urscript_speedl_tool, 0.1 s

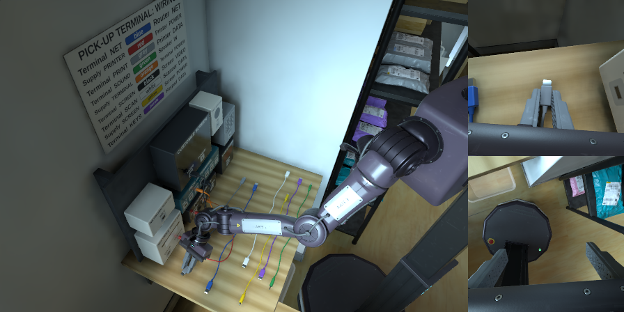R 510 1000 817, 13 99 10, 61 -16 77, 110. L -164 1093 481, -36 82 -45, -78 0 62, 15. Base. Camera 1110, 0 73 69, 100 0 0

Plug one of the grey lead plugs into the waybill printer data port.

speedl(in_tool([0.000, 0.000, 0.000, 0.00, 0.00, 0.00]), a=5) # right
rq_move(0) # right
speedl(in_tool([0.023, 0.000, -0.033, -0.03, -0.01, 0.08]), a=5) # left
rq_move(255) # left
set_base([0.000, 0.000, 0.00])
